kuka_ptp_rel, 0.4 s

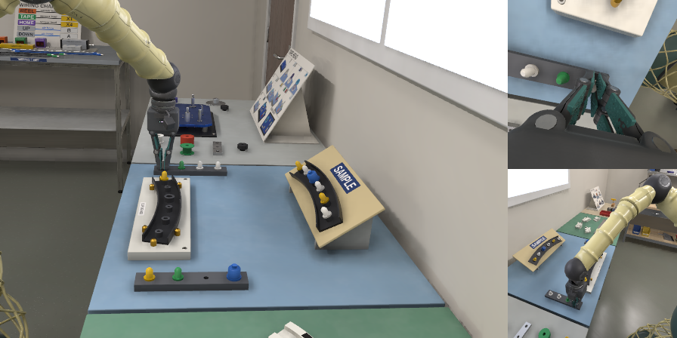R joints 122 -9 58 95 -55 -57 -24, 590 290 895, 0 -1 -100, -95 -30 0, 7. Torso joints 573. Camera 1125 -989 1391, -20 92 -35, 97 23 6

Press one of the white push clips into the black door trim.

PTP_REL {A1 2.42, A2 2.33, A3 1.89, A4 0.34, A5 1.88, A6 -2.94, A7 -1.70}
GRIP(4.0)
